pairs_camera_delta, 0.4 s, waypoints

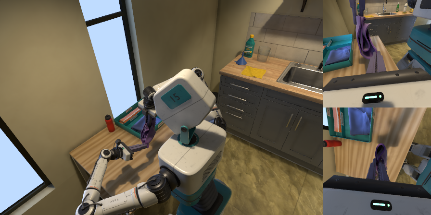R -87 105 1236, -9 70 71, 79 48 -38, 9. L -108 242 1223, 77 -9 63, 61 37 -70, 3. Base. Camera 1132, -7 -78 -62

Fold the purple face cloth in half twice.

R: position x=+0 y=+0 z=+0 rotation rx=-0.1 ry=+0.1 rz=-0.1 grip=-3 | L: position x=-35 y=-30 z=-50 rotation rx=-1.0 ry=-8.1 rz=+5.3 grip=-3 | base forward=+0 left=+0 turn_left=+0.0
